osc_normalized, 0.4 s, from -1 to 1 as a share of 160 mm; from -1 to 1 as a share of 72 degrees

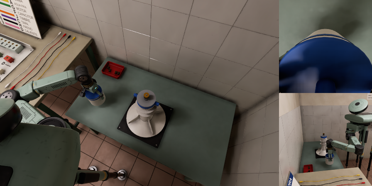R 574 13 112, 0 0 -100, -35 -94 0, 108. Base. Camera 129 -365 1029, 47 8 -88, 11 -99 -3

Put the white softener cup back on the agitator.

[-0.021, -0.080, 0.116, 0.000, 0.000, 0.000, -0.67, 0.000, 0.000, 0.000]
